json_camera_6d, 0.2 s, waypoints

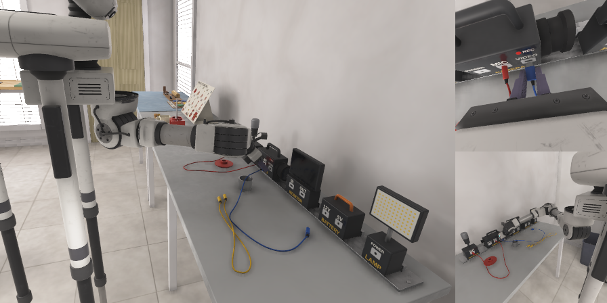R 159 71 1217, 57 66 50, 36 34 -87, 19. Base. Camera 540, 7 -93 -35
{"arm": {"position": [0.159, 0.071, 1.217], "rotation": [0.740, -0.671, 0.038, 0.357, 0.345, -0.868], "gripper": 0.019}, "base": [0.000, 0.000, 0.000]}

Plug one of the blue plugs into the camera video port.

{"arm": {"position": [0.169, 0.070, 1.221], "rotation": [0.736, -0.677, 0.026, 0.349, 0.347, -0.871], "gripper": 0.000}, "base": [0.000, 0.000, 0.000]}
